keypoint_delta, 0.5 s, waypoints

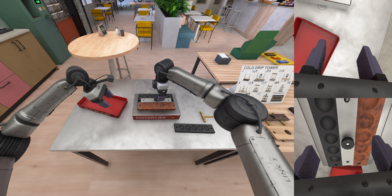R 74 435 422, -5 100 -1, 14 0 -99, 94. L -205 394 330, 45 89 1, 1 0 -100, 57. Base. Head 0 49. Camera 591, 0 75 66, 100 0 0

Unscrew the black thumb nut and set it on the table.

R480493498514500504507501503 L500498499501500501501500501
